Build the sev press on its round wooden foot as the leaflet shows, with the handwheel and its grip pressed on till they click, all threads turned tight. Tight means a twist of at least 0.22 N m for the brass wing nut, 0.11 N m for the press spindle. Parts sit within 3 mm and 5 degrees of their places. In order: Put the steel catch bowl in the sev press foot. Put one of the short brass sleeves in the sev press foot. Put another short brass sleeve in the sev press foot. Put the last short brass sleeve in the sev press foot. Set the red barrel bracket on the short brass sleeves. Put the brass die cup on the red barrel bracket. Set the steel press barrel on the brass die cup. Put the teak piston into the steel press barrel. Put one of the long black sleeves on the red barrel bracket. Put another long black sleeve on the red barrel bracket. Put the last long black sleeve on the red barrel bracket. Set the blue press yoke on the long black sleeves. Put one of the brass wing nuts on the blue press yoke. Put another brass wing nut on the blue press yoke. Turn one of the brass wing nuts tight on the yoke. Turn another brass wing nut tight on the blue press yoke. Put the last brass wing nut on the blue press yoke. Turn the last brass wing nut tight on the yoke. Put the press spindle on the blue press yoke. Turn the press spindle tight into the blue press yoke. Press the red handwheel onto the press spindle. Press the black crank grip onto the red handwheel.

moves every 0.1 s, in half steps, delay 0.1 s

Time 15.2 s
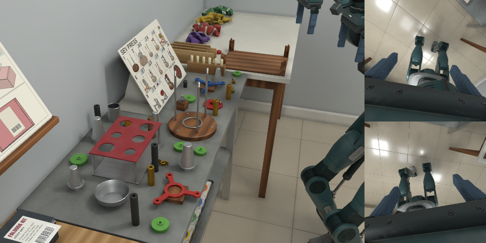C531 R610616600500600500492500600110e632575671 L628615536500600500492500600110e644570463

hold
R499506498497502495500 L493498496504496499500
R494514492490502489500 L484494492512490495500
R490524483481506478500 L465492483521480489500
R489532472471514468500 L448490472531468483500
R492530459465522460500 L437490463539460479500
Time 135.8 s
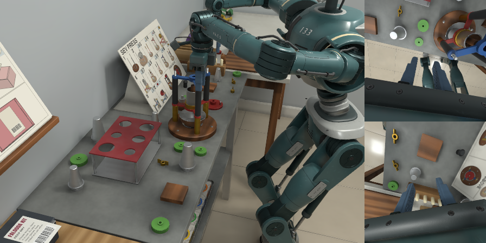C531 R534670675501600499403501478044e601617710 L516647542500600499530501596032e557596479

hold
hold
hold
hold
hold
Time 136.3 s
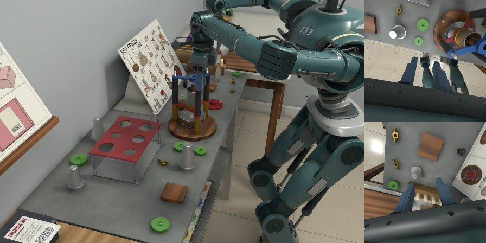C531 R534670675501600500403501478044e601617710 L516647542500600500529500596032e557596479

R508506500500514500512 L493510494499502502500
R519512499500532500500 L485524488501504504500
R530516497500548500500 L471544478502508507500
R536520497500560500500 L459562468504512509500
R540524498500566500500 L451576460504514509500
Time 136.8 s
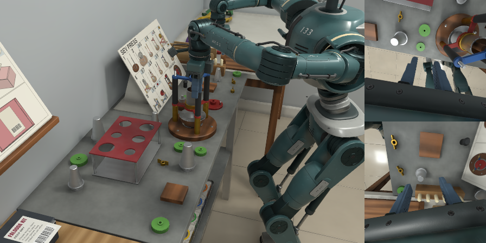C531 R539673675501600500400501506056e604617711 L511655538496600501534500594032e557599477

R540524498500566500500 L447582457505516512500
R540524496498566499500 L447586457505516514500e507542481
R540524496498566499500 L445586457505516514500e503540488
R540524498500566500500 L445582458505516512500e505546489
R538524498500566500500 L447582459507516512500e502546492
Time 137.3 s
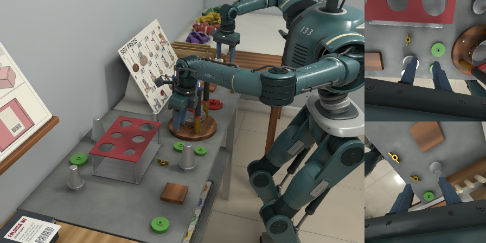C531 R550680674500600500423500564056e614616711 L497677527487599507548500588032e559612472

R540528498500564500500e519502497 L450578462507516512500e501544498
R538536498500562500500e530498497 L455568465506514510500e502540501
R532552498498554499500 L467550475504510507500e499530504
R525562498498542499500 L481530487
R513552499500524500500 L491510496501502502500
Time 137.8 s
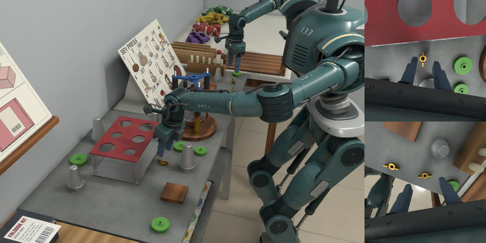C531 R560691673501600500469500595056e622615711 L485696518480597515558500581032e559623472

R504534501 L498502499
R500516500
R500504500500500500500
hold
hold
R500500500
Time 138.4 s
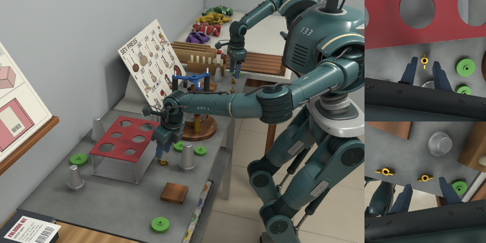C531 R562698673501600500476500597056e621615711 L485696518480597515559500581032e559624473

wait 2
L499500498
hold
L500502500
hold
L500502500
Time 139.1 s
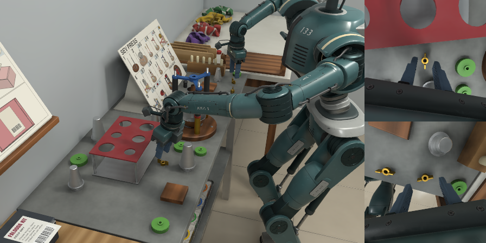C531 R562698673501600500476500597056e621615711 L484697517480597515559500581032e559624473

L500512500
L501524502
L501534502
L500538500
L501532498
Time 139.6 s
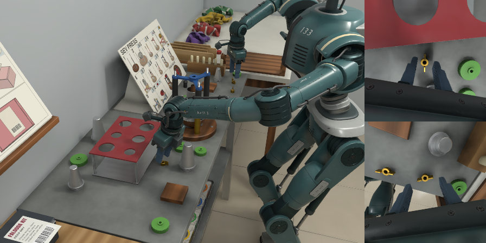C531 R562698673501600500476500597056e621615711 L485702518480597515559499581032e558627473

L500520500
L500510500
hold
hold
L499500502500500500480
hold
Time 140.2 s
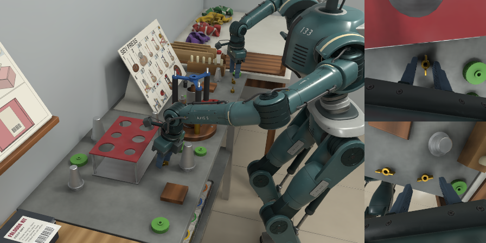C531 R562698673501600500476500597056e621615711 L485706518480597515559500581032e558629474

L500500500
hold
L500500500500500500493
L500500500
L500500500500500500493
L500500500500500500504
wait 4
L500488500
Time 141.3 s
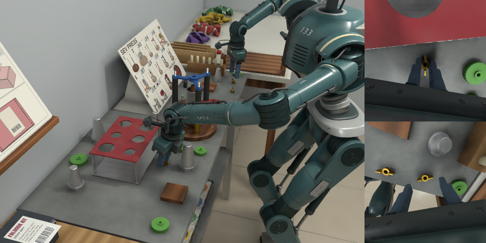C531 R562698673501600500476500597056e621615711 L485706518480597515559500581016e558629474

L500474500
L500462500
L500458500e502474492
L500448500
L501438498
